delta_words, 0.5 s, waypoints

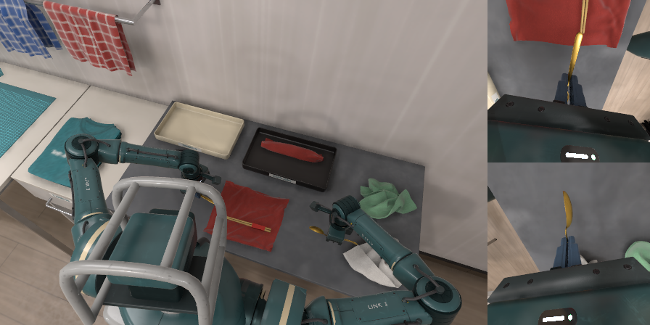R 267 1039 395, 1 100 0, 34 0 94, 2. L -192 1035 559, 0 100 0, -49 0 -87, 6. Base. Camera 1122, -2 83 56, 100 3 0

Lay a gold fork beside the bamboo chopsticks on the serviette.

R right 0 tipaway 0 close 2 L right 137 down 32 near 47 ccw 8 close 1
